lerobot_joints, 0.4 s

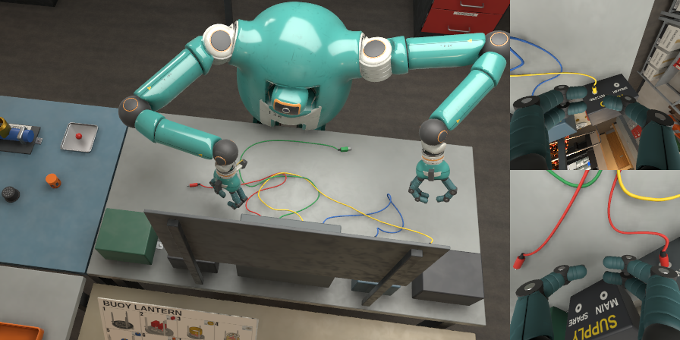R joints 77 60 -62 121 74 -89 17, 435 -160 61, 20 1 -98, 51 85 11, 20, tips 0 -19 129, 12 18 130, -12 18 130. L joints 98 116 -94 136 65 -64 -52, 392 448 141, 48 25 -84, 13 93 34, 20, tips 0 19 130, 12 -18 131, -12 -18 131. Torso joints 470. Base. Camera 1007 10 1469, -44 -6 -90, -13 99 -1
{"right_j1.pos": 77.3, "right_j2.pos": 60.3, "right_j3.pos": -62.0, "right_j4.pos": 120.8, "right_j5.pos": 73.7, "right_j6.pos": -88.6, "right_j7.pos": 17.3, "right_grip.pos": 16, "right_thumb_x.pos": 0.0, "right_thumb_y.pos": -19.5, "right_thumb_z.pos": 129.5, "right_index_x.pos": 11.5, "right_index_y.pos": 18.3, "right_index_z.pos": 130.4, "right_middle_x.pos": -11.5, "right_middle_y.pos": 17.8, "right_middle_z.pos": 130.3, "left_j1.pos": 98.2, "left_j2.pos": 116.5, "left_j3.pos": -94.3, "left_j4.pos": 136.4, "left_j5.pos": 65.3, "left_j6.pos": -63.6, "left_j7.pos": -51.8, "left_grip.pos": 16, "left_thumb_x.pos": 0.0, "left_thumb_y.pos": 19.1, "left_thumb_z.pos": 129.6, "left_index_x.pos": 11.5, "left_index_y.pos": -18.1, "left_index_z.pos": 130.8, "left_middle_x.pos": -11.5, "left_middle_y.pos": -18.4, "left_middle_z.pos": 130.9, "t1.pos": 469.8, "forward.pos": 0.0, "left.pos": 0.0, "turn_left.pos": 0.0}

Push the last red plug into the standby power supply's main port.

{"right_j1.pos": 69.8, "right_j2.pos": 74.0, "right_j3.pos": -59.0, "right_j4.pos": 124.3, "right_j5.pos": 82.4, "right_j6.pos": -87.7, "right_j7.pos": 37.7, "right_grip.pos": 16, "right_thumb_x.pos": 0.0, "right_thumb_y.pos": -19.4, "right_thumb_z.pos": 129.5, "right_index_x.pos": 11.5, "right_index_y.pos": 18.6, "right_index_z.pos": 130.4, "right_middle_x.pos": -11.5, "right_middle_y.pos": 17.7, "right_middle_z.pos": 130.4, "left_j1.pos": 98.1, "left_j2.pos": 116.2, "left_j3.pos": -94.4, "left_j4.pos": 136.3, "left_j5.pos": 65.1, "left_j6.pos": -63.6, "left_j7.pos": -51.6, "left_grip.pos": 16, "left_thumb_x.pos": 0.0, "left_thumb_y.pos": 19.9, "left_thumb_z.pos": 129.3, "left_index_x.pos": 11.5, "left_index_y.pos": -18.8, "left_index_z.pos": 130.8, "left_middle_x.pos": -11.5, "left_middle_y.pos": -19.1, "left_middle_z.pos": 130.8, "t1.pos": 470.5, "forward.pos": 0.0, "left.pos": 0.0, "turn_left.pos": 0.0}
